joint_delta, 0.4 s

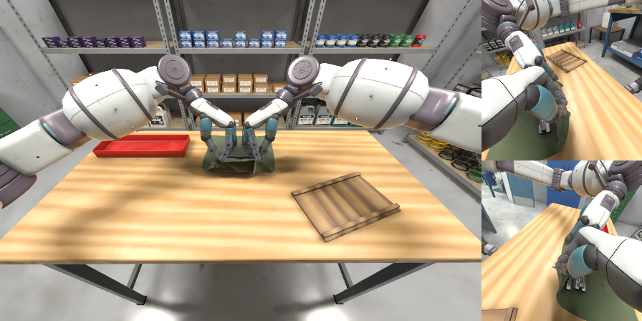R joints 122 42 -84 96 126 -75 -33, 662 -57 90, -38 1 -92, 0 100 1, 0, tips 17 56 152, 30 63 155, 5 68 156. L joints 110 41 -66 97 117 -84 -28, 663 68 92, -38 0 -93, 0 100 0, 0, tips 22 -52 151, 30 -68 154, 6 -66 153. Torso joints 275. Base. Head 0 42. Camera 263 0 430, 74 0 -67, 0 -100 0

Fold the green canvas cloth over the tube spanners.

R485412494301610361495501t508524490i498481492m501488494 L513413486300594378503500t503481493i499515494m500504498 B500500500
